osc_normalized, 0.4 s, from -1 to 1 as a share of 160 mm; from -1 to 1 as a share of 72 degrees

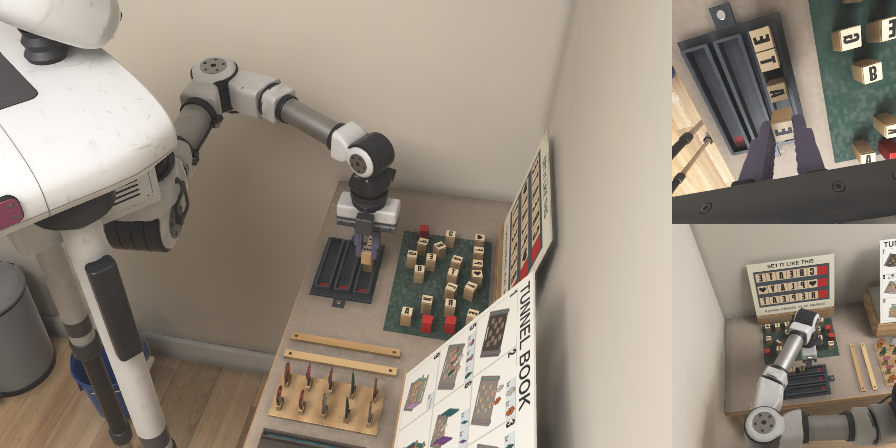R 614 -123 80, 0 0 -100, 60 -80 0, 19. Base. Camera -41 -838 966, 48 59 -65, 78 -63 0

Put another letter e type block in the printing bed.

[-0.005, 0.005, -0.004, -0.004, -0.005, 0.009, 0.76, 0.000, 0.000, 0.000]
